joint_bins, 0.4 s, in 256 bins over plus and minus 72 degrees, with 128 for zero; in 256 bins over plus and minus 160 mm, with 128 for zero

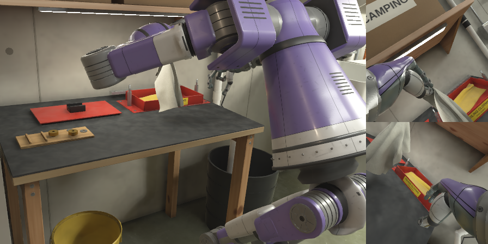R joints 90 69 -79 127 29 -43 54, 500 -165 98, 24 11 -97, 87 41 26, 50, tips 15 14 125, 24 79 125, 6 80 125, -10 40 66. L joints 86 49 -60 139 6 -74 67, 529 74 258, 62 -16 -77, -74 19 -64, 0, tips 15 -34 125, 22 -46 124, 8 -47 125, -10 -43 56. Torso joints 360. Base. Camera -546 722 433, 77 -54 -34, -55 -83 7

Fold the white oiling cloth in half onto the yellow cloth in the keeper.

128 129 128 129 127 128 129 133 128 128 128 128 128 128 128 128 128 128 128 128 128 128 128 130 128 127 128 0 128 128 128 128 128 128 128 128 128 128 128 128 128 105 128 128
